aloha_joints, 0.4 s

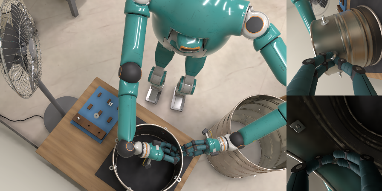R joints 88 8 -5 28 81 -89 132, 601 100 130, -24 87 -44, -54 -49 -68, 5, tips 0 -12 129, 12 6 128, -12 14 130. L joints 78 69 -89 93 55 37 1, 586 123 135, 50 -87 -1, 27 17 -95, 0, tips 0 6 145, 12 -9 147, -12 -4 145. Torso joints 420. Base. Camera 821 -29 1253, -35 -7 -93, -30 95 4
[1.363, 1.212, -1.556, 1.624, 0.960, 0.654, 0.021, 0.00, 0.000, 0.006, 0.145, 0.012, -0.009, 0.147, -0.012, -0.004, 0.145, 1.535, 0.147, -0.083, 0.489, 1.406, -1.551, 2.307, 0.04, 0.000, -0.012, 0.129, 0.012, 0.006, 0.128, -0.012, 0.014, 0.130, 0.420, 0.000, 0.000, 0.000]

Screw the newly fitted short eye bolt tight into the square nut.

[1.247, 1.216, -1.376, 1.647, 0.832, 0.571, -0.747, 0.00, 0.000, -0.016, 0.131, 0.012, 0.011, 0.138, -0.012, 0.010, 0.138, 1.529, 0.144, -0.085, 0.501, 1.404, -1.547, 2.315, 0.00, 0.000, -0.006, 0.125, 0.012, 0.006, 0.128, -0.012, 0.007, 0.128, 0.420, 0.000, 0.000, 0.000]
